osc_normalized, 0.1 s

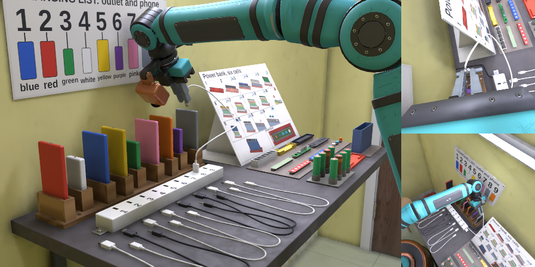R 836 -25 203, 10 -54 -83, -98 -19 0, 11. Base. Camera -55 753 384, 71 -67 -23, -69 -73 -1

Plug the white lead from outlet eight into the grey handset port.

[0.000, -0.001, -0.009, 0.000, 0.000, 0.000, 1.00, 0.000, 0.000, 0.000]
